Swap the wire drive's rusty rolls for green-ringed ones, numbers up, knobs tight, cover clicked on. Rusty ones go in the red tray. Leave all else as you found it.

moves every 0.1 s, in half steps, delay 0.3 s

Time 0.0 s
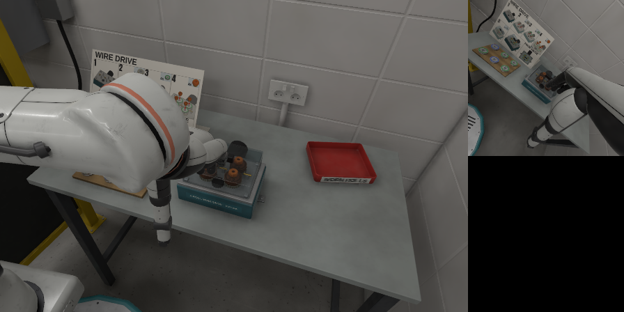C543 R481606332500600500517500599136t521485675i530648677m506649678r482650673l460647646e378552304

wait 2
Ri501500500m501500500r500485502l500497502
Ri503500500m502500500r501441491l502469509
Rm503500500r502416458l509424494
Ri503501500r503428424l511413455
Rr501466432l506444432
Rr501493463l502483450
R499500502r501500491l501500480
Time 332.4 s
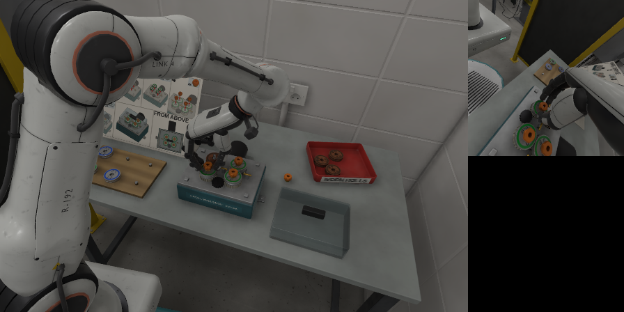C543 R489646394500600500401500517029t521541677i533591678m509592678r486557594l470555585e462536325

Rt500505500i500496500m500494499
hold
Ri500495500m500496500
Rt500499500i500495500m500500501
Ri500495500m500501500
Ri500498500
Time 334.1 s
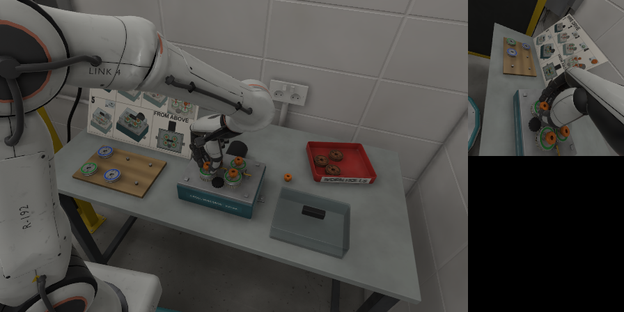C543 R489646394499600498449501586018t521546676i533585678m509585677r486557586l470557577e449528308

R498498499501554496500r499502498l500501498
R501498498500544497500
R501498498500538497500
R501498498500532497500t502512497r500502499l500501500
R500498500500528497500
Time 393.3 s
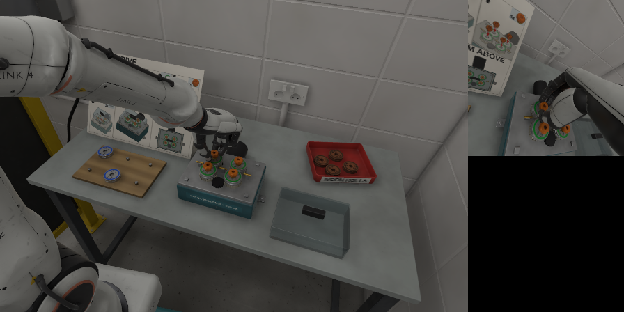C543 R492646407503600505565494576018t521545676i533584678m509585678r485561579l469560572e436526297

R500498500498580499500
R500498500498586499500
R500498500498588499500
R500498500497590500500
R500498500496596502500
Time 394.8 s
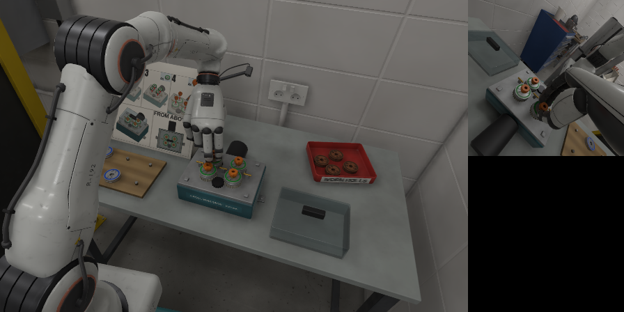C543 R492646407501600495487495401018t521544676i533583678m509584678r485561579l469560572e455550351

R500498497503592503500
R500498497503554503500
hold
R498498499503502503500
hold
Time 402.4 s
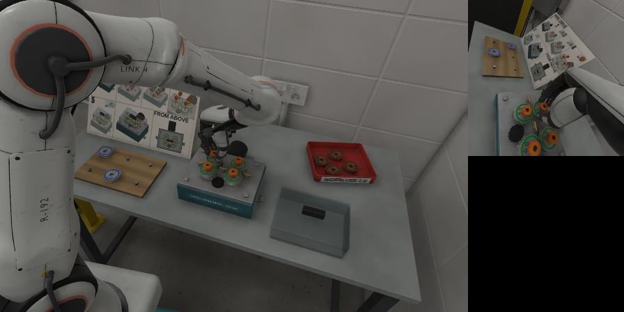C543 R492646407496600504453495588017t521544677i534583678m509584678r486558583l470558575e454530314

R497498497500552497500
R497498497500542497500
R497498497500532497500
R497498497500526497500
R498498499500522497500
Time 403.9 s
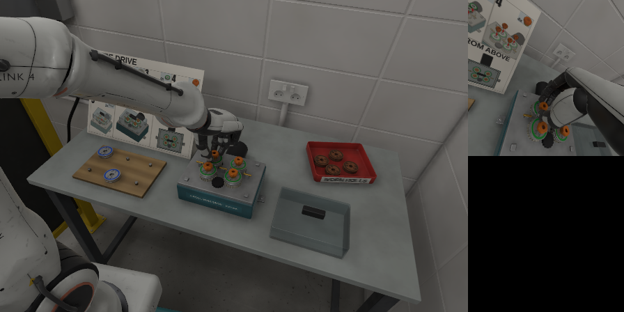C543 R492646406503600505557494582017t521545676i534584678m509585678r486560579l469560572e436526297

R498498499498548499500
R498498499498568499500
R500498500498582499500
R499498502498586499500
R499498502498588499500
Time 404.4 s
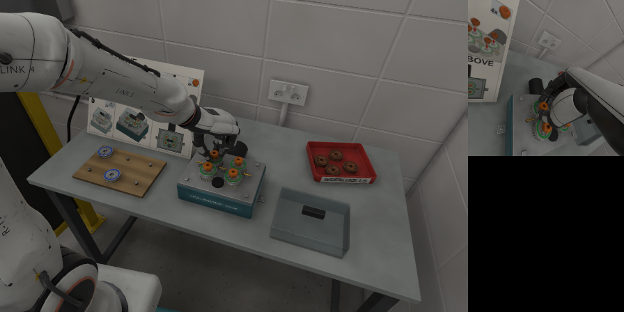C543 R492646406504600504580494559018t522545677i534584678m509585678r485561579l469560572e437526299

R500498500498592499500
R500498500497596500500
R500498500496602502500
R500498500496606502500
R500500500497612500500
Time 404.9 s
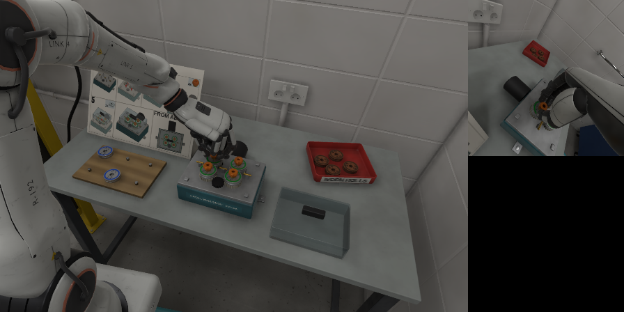C543 R492646406506600501598494481018t522545677i534584678m509584678r485561579l469560572e439530320

R501500498499610502500
R501500498500612503500
R501500498500612503500
R501500498500612503500
R501500496500610503500
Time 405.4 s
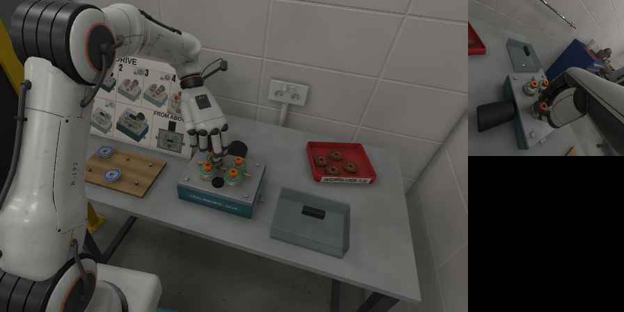C543 R492646407503600495535494406018t522545677i534583678m509584678r485561579l469560572e449545347

R501498496500610503500
R501498496502604504500t500515496r500501500
R500498497503584503500
R500498497503546503500
hold
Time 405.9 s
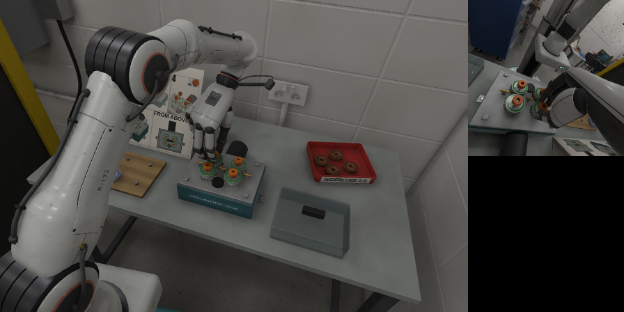C543 R492646407498600495435494424018t522544677i534583678m509584678r485561579l469560572e465554351

hold
R497496497502498501500t502512497i499494498m500493497
R497494497502490501500t501505499i499498499m500497499
R498490499500460500500t500499500i500501500m500501500
R498484499500426500500
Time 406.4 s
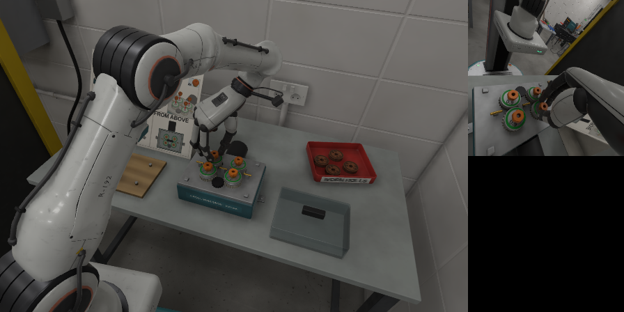C543 R493646406495600497411494454017t520545677i534583678m509584678r485561579l469560572e469552346

R497486500500406500500t499499500i500502500m500502500
R496492502500396497500t500498500i500503500m500503500
R496498499498390496500t500496500i500506500m500505500r500500501l500500501
R496498499497388497500t501497499i500506500m500506499r500500504l500500504
R498498499497388497500t501500499i500505500r500499506l501497507
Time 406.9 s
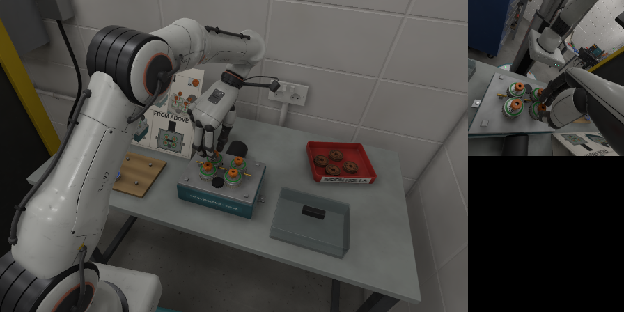C543 R493644406496600497444495417020t520543677i534584678m509585678r485561579l469560572e464553351

R498496499498386496500t501501500m500502500r500497510l502496508
R498496499500386497500l501497506
R497496497500386497500r500499503l500500502
R498496496500390497500r500500503l500500503
R497496497501394498500
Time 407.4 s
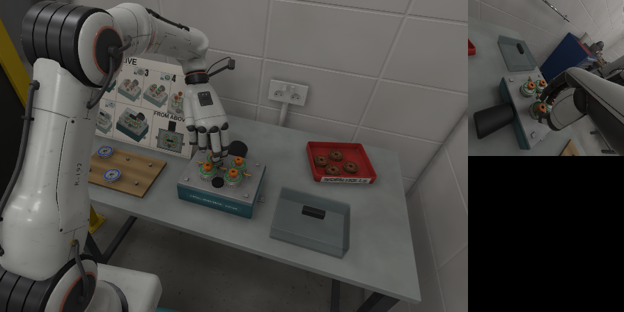C543 R492644406502600495545495411030t521540676i534591678m509592678r486560586l469557579e448543344

R498496499503400500500
R498496496503408500500r500499502
R498496496503410500500l501500501
R498498496503418500500
R499498494503422500500
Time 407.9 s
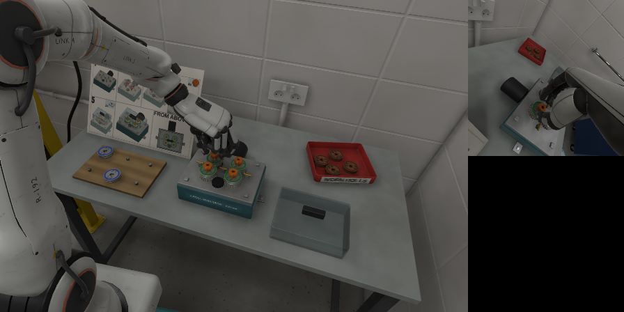C543 R492644407505600499600495492030t521541677i534592678m509592678r486558592l469556584e439529318

R501498496504432501500
R500496497504450501500
R501496498504462501500
R501496498503470500500
R501498498502474501500
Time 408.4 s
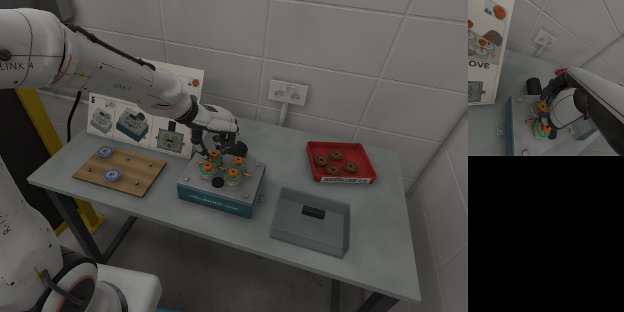C543 R492644406505600503577495563030t521541677i534592678m509592678r486557594l470556585e436526298

R501498498502478501500
R503498500502482501500
R501498498502484501500
R500500500502484501500
R501500498500482500500
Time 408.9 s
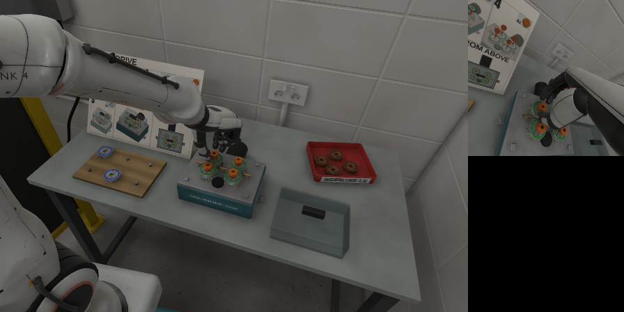C543 R492644406504600504555494583030t521541677i534592678m509592678r486557594l470556585e436526296

R500498500500480500500
R498498499502480501500
R498498499502476501500
R501498498500472500500
R500498500500466500500
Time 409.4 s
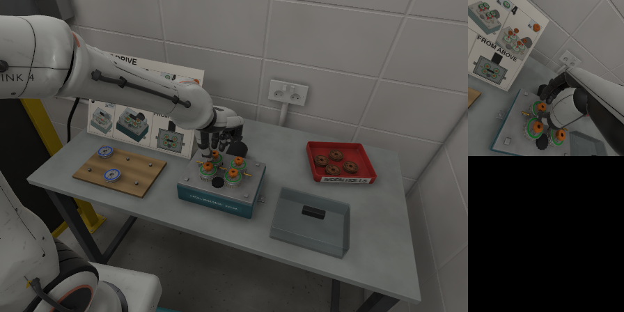C543 R492644406503600505540494591030t521541677i534592678m509592678r486557594l470556585e436526297

R500500500502460501500
R503498500502454501500
R501498498502440501500
R501500498499428502500
R503506500499418502500
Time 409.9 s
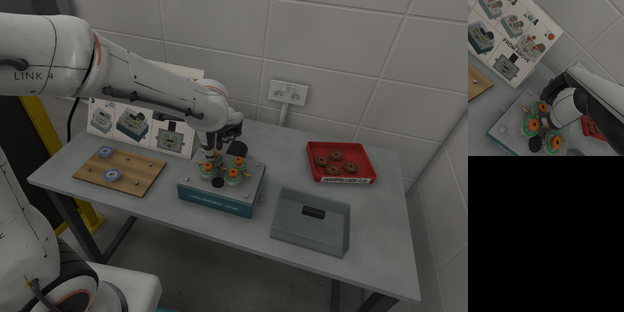C543 R492643406501600506512494599030t521541677i534592678m509592678r486557594l470556585e440526300

R504514498499408502500
R503516497497418503500
R501512496496456505500
R500504497497486503500
hold
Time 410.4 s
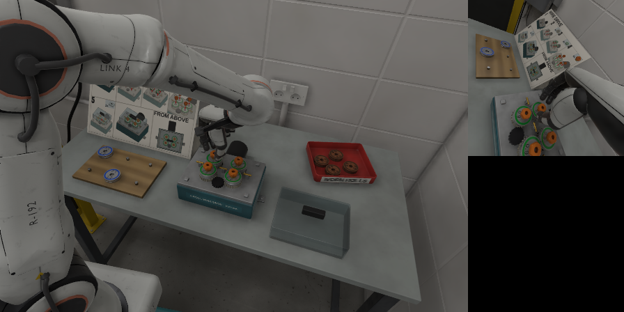C543 R492644407499600506444494583030t521541677i534592678m509592678r486557594l470556585e454531314

hold
hold
Rt500503500i500499500m500498500
Rt500506500i500495500m500494500
Rt500506500
Rt500502500i500495500m500494500
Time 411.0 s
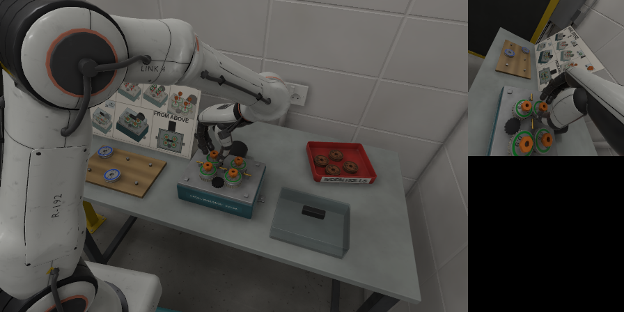C543 R492646406496600505429494570030t521541677i534592678m509592678r486557594l470556585e460534320

Rt500500499i500495500m500494500
Ri500495500m500499499
Ri500495500m500500499
Rt500504499i500499499m500496498
Rt501515497i499495498m499491498r500500497l500500497
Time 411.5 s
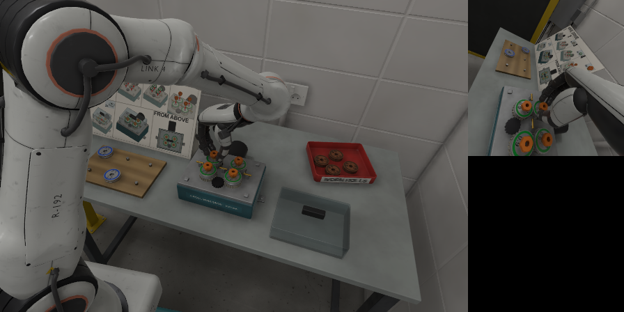C543 R492646406496600505429494570020t521544677i534586678m509586679r486557594l470556585e460534320

Rt502522494i498492497m499488496r500500496l501500496
R500498497500502500500t502520494i498491497r500500496
R498498499500534500500t502520494i498491497m500489495r500500496l501501496
R497498497500572500500r500500496
R497498497501586498500t501521494i498490497r500501496l501501497
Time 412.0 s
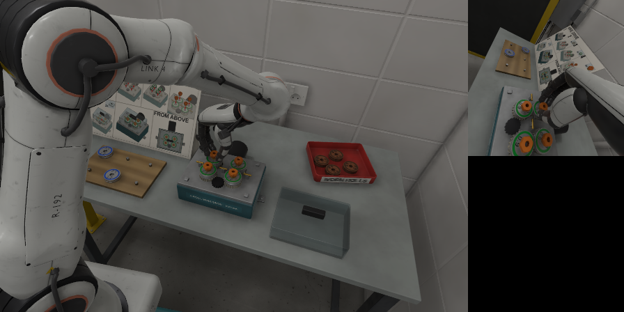C543 R492646406496600505429494570017t521545677i534583678m509584678r486557591l470556582e460534320

R497498497501586498500t502524493i498489497m499488495r500501496l500501497
R497498497501582498500t502527491i498488496m499486494r500501496l500501497
R497498497501566496500t503528490r500501496l500501497
R497498497500552497500r500501496l500501497
R497500497500544497500i497488495l500501497
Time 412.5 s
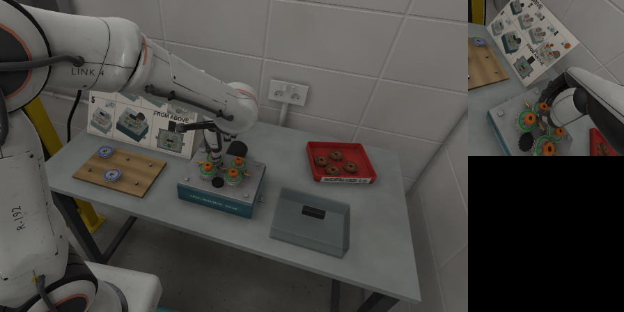C543 R492646407498600506488494599016t521546677i534583678m509584678r486558585l470558577e447528308

R497500497500536497500t503527491r499502498
R497498497500528497500
R498498499500522497500
R498500499500520497500t503526491i498486495m499485493r500502499
R500500497500518500500
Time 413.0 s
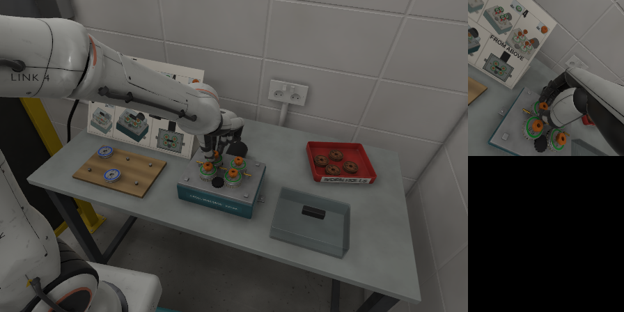C543 R492646406501600506533494594016t521546676i534583678m509584678r486559580l469559573e438526299

R500498497500516500500
R500500497500516500500
R498498499498516499500
R498498499498516499500
R500498497500518500500
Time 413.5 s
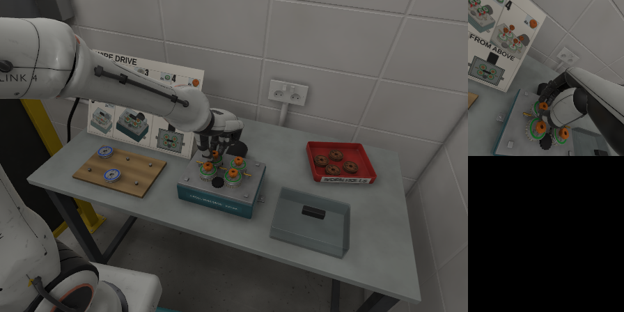C543 R492646406503600506549494587016t521546676i535583678m509584678r486561580l469559572e437526297

R500498497500522500500
R498500499498526499500
R498498499498532499500
R498498499498546499500
R498498499498556499500
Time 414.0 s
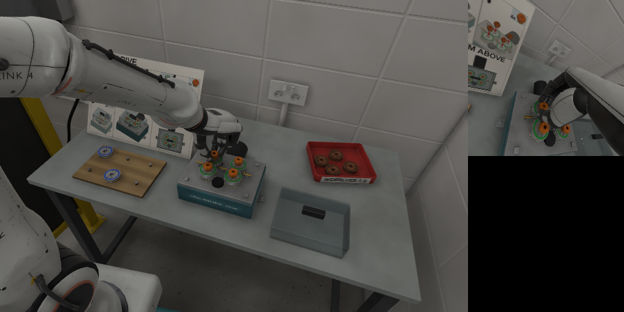C543 R492646407503600505564494576016t521546676i535583678m509584678r486561580l469559572e436526297

R500498500498564499500
R500498500498576499500
R500498500498586499500
R500498500497592500500
R500498500497592500500
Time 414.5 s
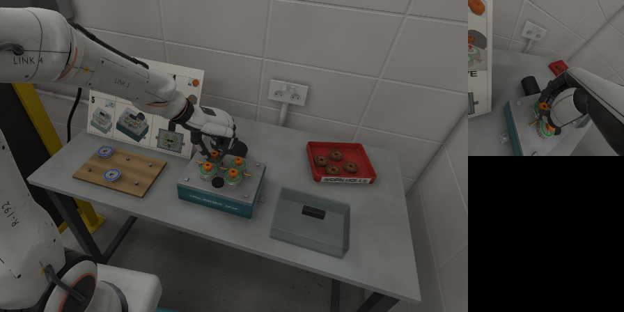C543 R492646407505600503593494535016t521546676i535583678m509584678r486561580l469559572e437527303

R500498500497586500500
R500498500497576500500
R500498497499570502500
R500498497499568502500
R500498497499568502500
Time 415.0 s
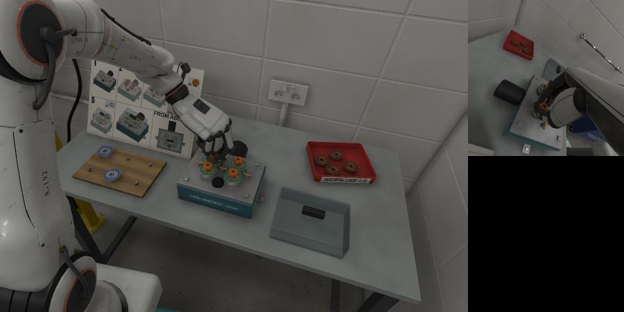C543 R492646407506600499589494454016t521546676i535582678m509584678r486561580l469559572e440533327

R500498497499566502500
R500498497499568502500t506527491
R500498497500568503500
R498498496500566503500
R498498496499566502500t511527491i496489496m499483493
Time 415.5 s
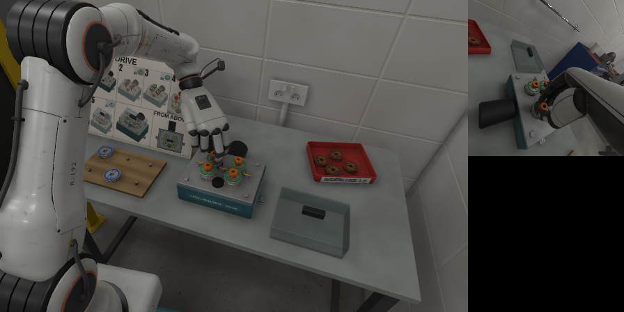C543 R493646407504600495543494410016t518546676i535581677m509585679r486561580l469559572e447543344

R498498496500568503500
R495498496502568501500
R495498496502552501500
R498498499500498500500t512527491m498482491
Rt514528491m498481491
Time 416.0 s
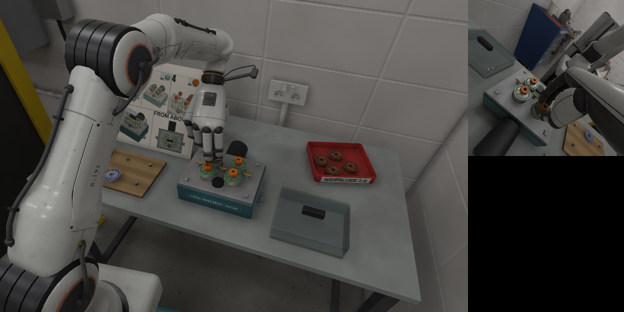C543 R493646407500600494482494402015t517546676i534579677m510586679r486561579l469559572e457552353

R496498499
hold
hold
Rt512525492i498491497m498483493
R497496497t505511497i499496498m499492497
Rt499500500i500501500m501500500
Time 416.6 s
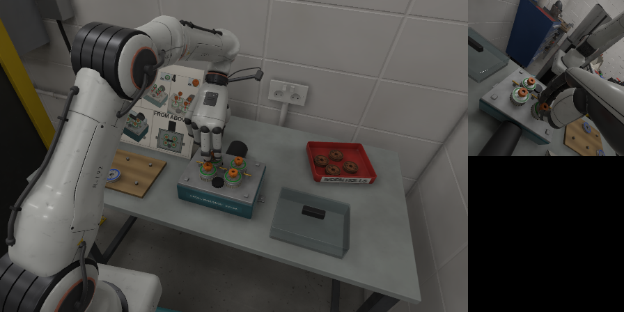C543 R493646407500600494477494403015t519546676i534580677m509586679r486561579l469559572e459553353

R497492497500500500500t499499500m501501500
R500474497500496500500t500498500i500502500m500501500
R509460492503486500500t501499500i500502500m500502500
R537464474503450500500t501497500i500505500m500505499r500499501l500499501
R567480457503416500500t502492500i500512501m500509499r500496504l501498505
R576488452503404500500t502492500i500513501m499509499r500498505l500498504
R572494453502406501500t502495500r500498509l501498508
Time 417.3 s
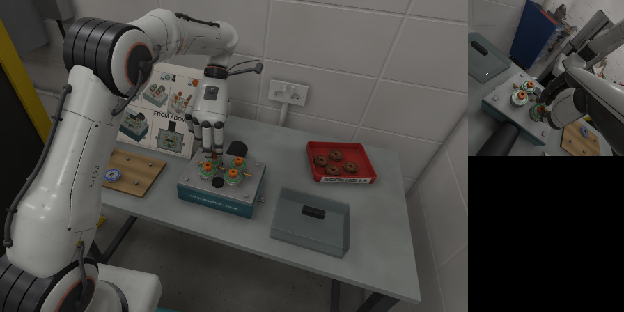C543 R495640405500600495486495401021t518543676i534583677m510588680r486561580l469559572e458551351

R570496457500408500500t502498500r500499507
R570496457501410498500m500500499r500499504
R567496457503414500500t501500500r500500503l500500502
R566496458503416500500r500500503l500500503
R564496460501416498500
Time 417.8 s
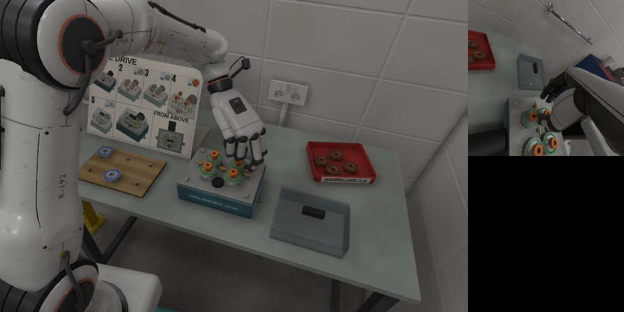C543 R515638393501600498568498427040t521536676i534597678m509598678r486557589l469556581e451536331

R559496460503420497500r500500503l501500502
R553498464503428497500
R551498467503434497500
R543498473503446497500
R535496477503456497500
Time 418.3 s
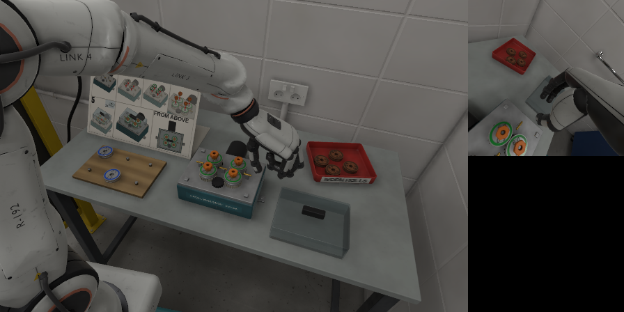C543 R533638383499600499600501497040t521536676i534597678m509597678r486557593l470556584e445528308

R529496480503462497500
R527498483501468498500
R523498485501472498500
R521498487501474498500
R521498487501476498500
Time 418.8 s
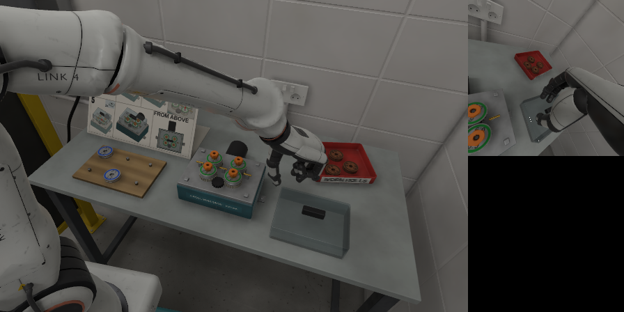C543 R543638377500600499591500542040t521536676i534597678m509597678r486557594l470556585e443527301

R521500487503476500500
R520500485502474501500
R523500485500472500500
R526502485500468500500
R527504483500464500500
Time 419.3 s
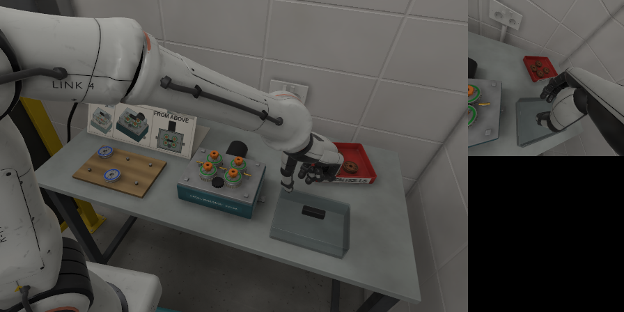C543 R549638373501600500577500563040t521536676i534597678m509597678r486557594l470556585e447527301

R529506480501460498500
R533514478503456500500
R539524475502452501500
R532538480499460502500
R517550488500480500500
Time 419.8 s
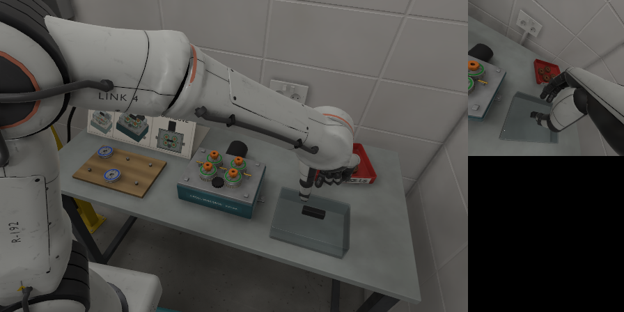C543 R556639369502600500551500586040t521536676i534597678m509597678r486557594l470556585e456529303

R504544495500494500500
hold
R497502500500500500500
hold
hold
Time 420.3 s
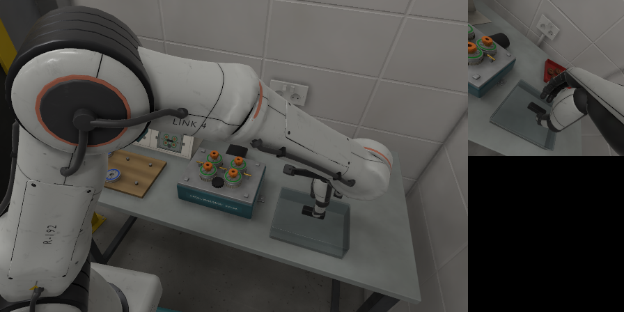C543 R562649365501600500530500596040t521536676i534597678m509597678r486557594l470556585e471535305

hold
R496512499t500502500i499496499m500498500
R494528498502502501500t500505500m500496500
R496536499i500496500
R498530499t500502500i500499500m500499500r500500499
R498518499t501510498i500495499m500496499r500500497l500500498
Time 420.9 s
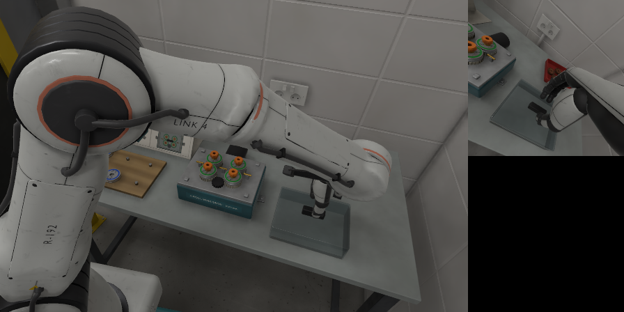C543 R562650365501600500530500596039t521536676i534596678m509597677r486557594l470556585e472535306

Rt500502500i500499500m500499500r499500500l500499500
Rt501509498i499495499m500495499r500500498l500500498
Rt499495501i500502501m500501501r500500502l500500501
Rt499499501i500499501m500499501r500500501
Rt499499502i501498501m500497501
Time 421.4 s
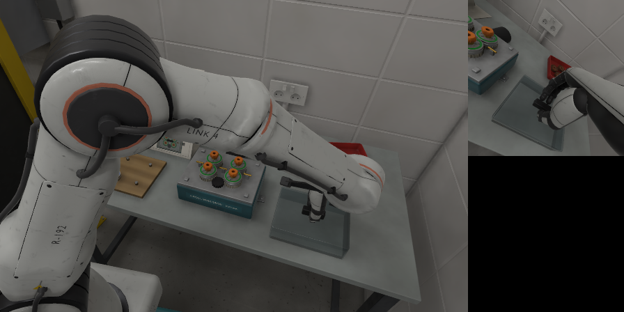C543 R562657365500600500530500595024t522545675i534590677m509592677r486557592l470556583e475537306

Rt500503500i500495500m500495500
Rt500505500i500494500m500495500
Rt500506500i500494500m500495500
Rt500504500i500494500m500495500
Rt500499500i500500499m500498500
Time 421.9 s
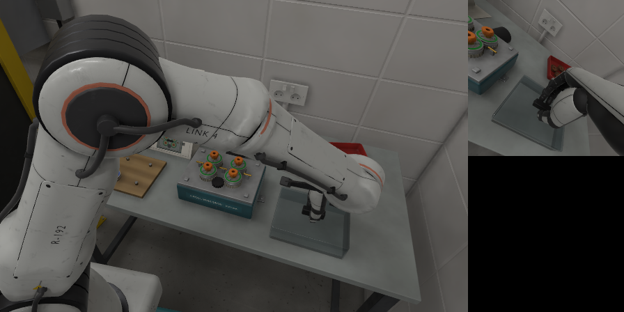C543 R562657365500600500530500595021t521545677i534587678m509588678r486557594l469556584e475536306

Rt501511496i499493497m499495497r500500498l501500499
Rt502523492i498489496m499491495r500500496l501501496
Rt503532488i497484494m499487493r500500496
R497492500r500500496l501501496
R497466500m499487494r500500496l501501497
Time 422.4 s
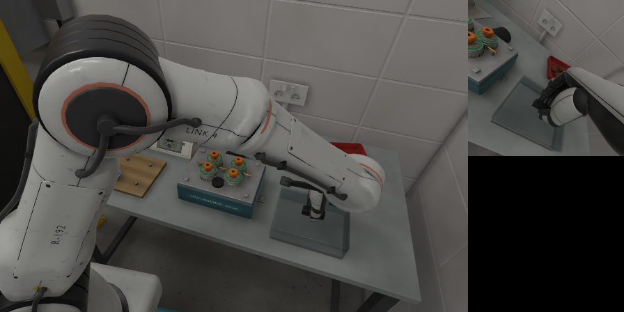C543 R562657365500600500530500595015t521548677i534584678m509584678r486557593l470556584e475536306

R497436500i497485495r500501496l501501497
R500406500r500501496l500501497
R496392502r500501496l500501497
R484390507
R466400516r500501496l500501497
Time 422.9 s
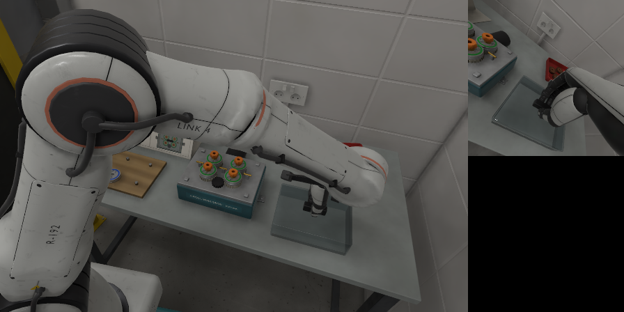C543 R562651365500600501530499595012t521550676i534583678m509583677r486557587l470557578e471535305

R432426532
R402458549
R385482558r499502498l500500498
R379492561499498502500
R379496561
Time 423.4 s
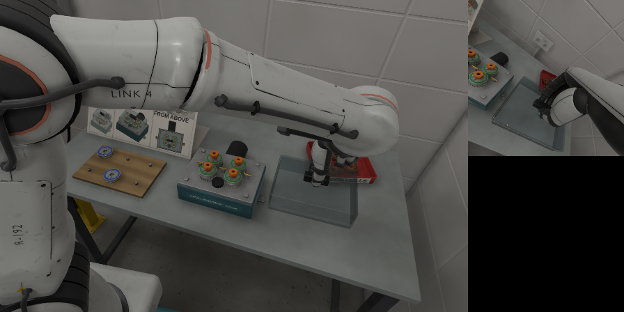C543 R554625369501600501531499595012t521550676i534583678m508583677r486559581l469559574e456529302

R379498561
R379500558
R383502556
R404516547
R428532537502498501500
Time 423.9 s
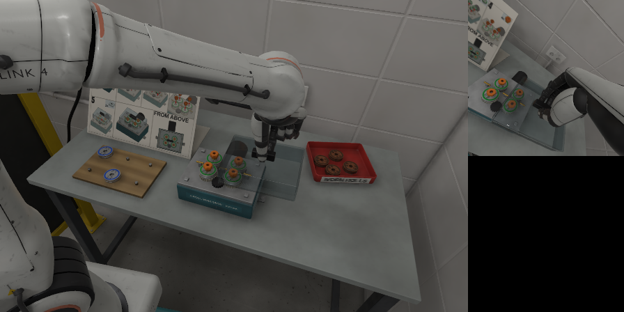C543 R522623386501600499530500595012t521550676i534583678m508583677r486560580l469559572e437526296

R463546519
R489546504502500501500
R501530498
hold
hold
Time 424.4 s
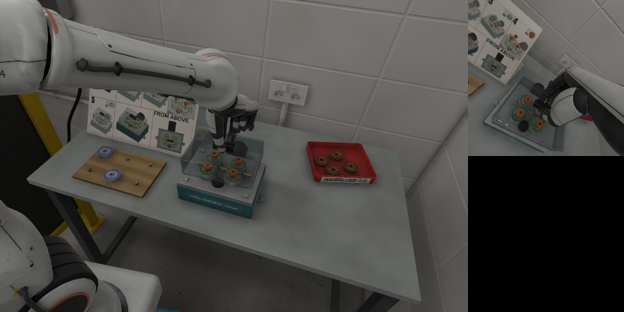C543 R500628397501600499529500596012t521550676i534583678m508583677r486560580l469559572e433526292

hold
hold
hold
hold
R500498500
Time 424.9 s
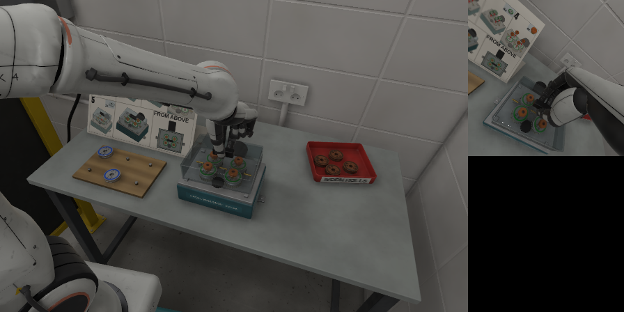C543 R499634397501600500530500596012t521550676i534583678m508583677r486560580l469559572e434526293

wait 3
R500500500
R500504503500502500500
R500508503
R502510501500502500500
R500510500
R498508499
R500508497
